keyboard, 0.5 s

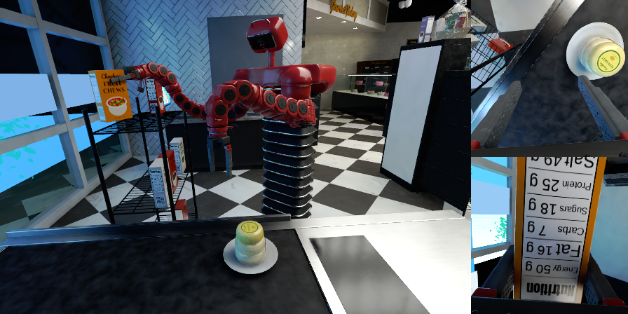R -570 -2 1110, -54 18 -83, 84 0 -55, 59. L -72 340 824, 0 100 0, 73 0 -68, 80. Camera 1508, -2 33 94, 100 5 0

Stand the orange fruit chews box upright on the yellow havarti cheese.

R> d5 r4 s5 x9 L> d1 f3 s4 j1 x40
